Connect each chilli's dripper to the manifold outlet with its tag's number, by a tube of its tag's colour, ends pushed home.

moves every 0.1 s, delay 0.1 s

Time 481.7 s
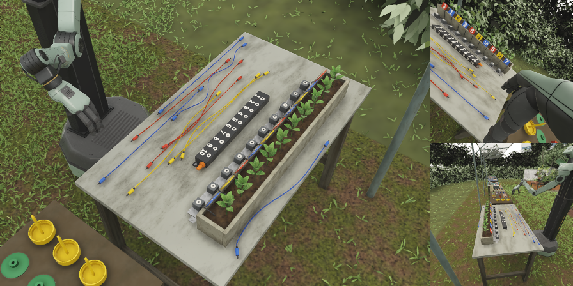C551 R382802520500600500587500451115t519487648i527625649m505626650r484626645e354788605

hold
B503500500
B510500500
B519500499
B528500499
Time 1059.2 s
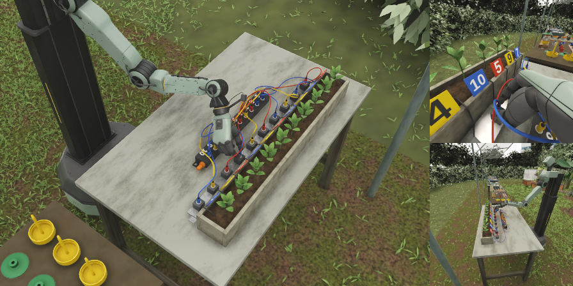C551 R523852524549586483464502407006t519538648i521574650m508552589r487549580e425820599

R502490499499500503500
R502494499499500502500
R501498500
hold
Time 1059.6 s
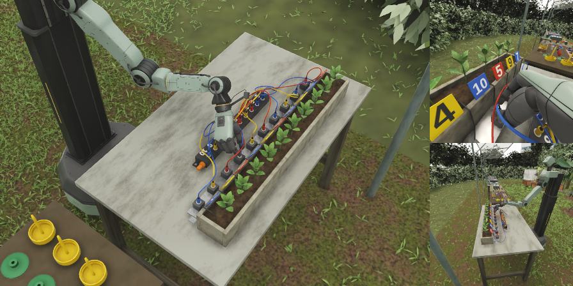C551 R523850524547587482464500407005t519539648i521573650m508552589r487549580e427819599

Rt500501500i500499500
Rt500504500i501496500
hold
Rt500504500i500495500
Rt500502500i500499500
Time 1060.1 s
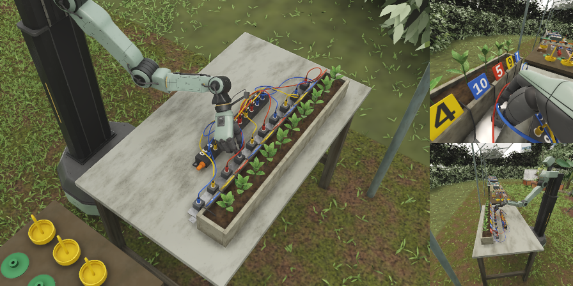C551 R523850524547586482464500407000t519542648i522569650m508552589r487549580e427819599

Rt500504499i500495499m500500499r500500499
Rt501511497i502489496m500500497r500500496
Rt502517494i503483494m500499496
Rm500500496r500500496
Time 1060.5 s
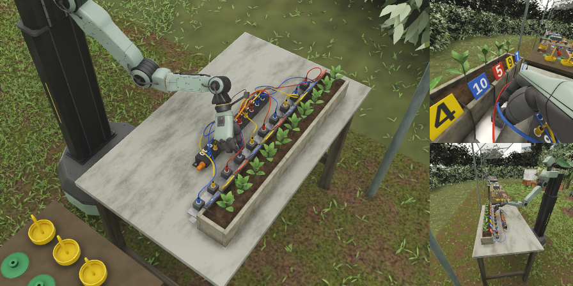C551 R523850524547586482464500407000t520545648i522565649m508552587r487549577e427819599

R500502500m500500496r500500497
R499505500t501513496i502487495m500500496r500500497
R499507501t501510497i501490497m500500496r500500497
R499510501t501511496i501489496m500500496r500501497
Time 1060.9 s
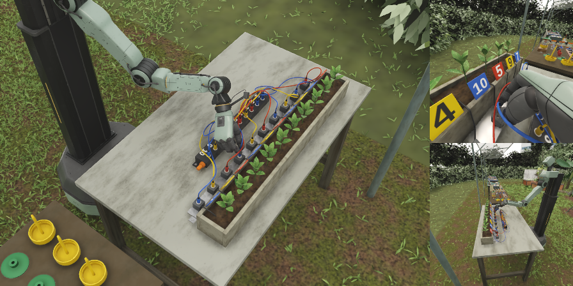C551 R523850524547586481464500407000t519546648i522565649m508552582r487549573e427819599

R499512501i502489496m500500496r500501497
R498514500t501510497i502490496m500500496r500501497
R498516500
R498517501m500501498r500501498
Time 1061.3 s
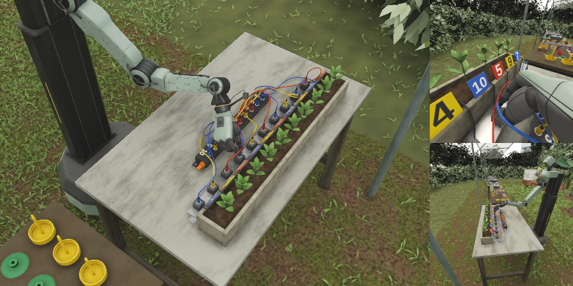C551 R523851524548586481464499407000t521545648i523564649m508552577r487550569e426819599

Rt500512496i501490496m500502499
Rt500513496i501489496m500502499r500502498
hold
Rt500514496i502488496
Rt500513496
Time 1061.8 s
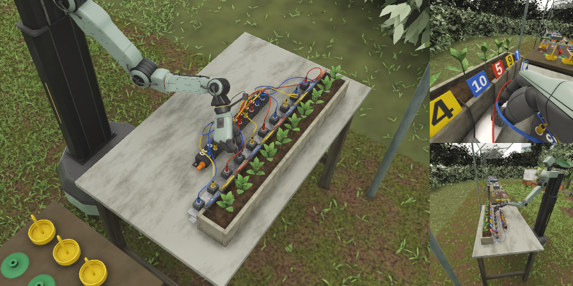C551 R523852524548586481464500407000t521546648i522565649m508554576r487552567e426820600

R499507500
R500501500t500511496i501489496
R500500500t500510497i501491497
R499499500t500509497i501492497
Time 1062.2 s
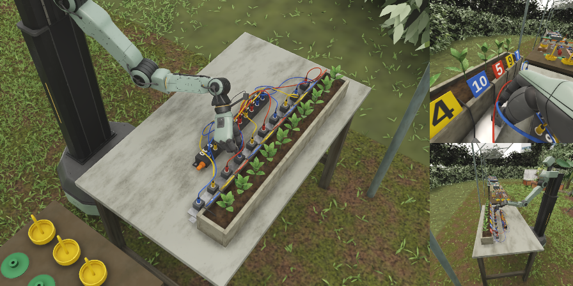C551 R523852524547586482464500407000t520546648i522565649m508554576r487552567e427819599

Rt501506498i501496498m500500502r500499503
Rt500499500i500503500m500498508r500497508
Rt500494501i499508501m500499508r500499509
Rt500493501i499508501r500497509
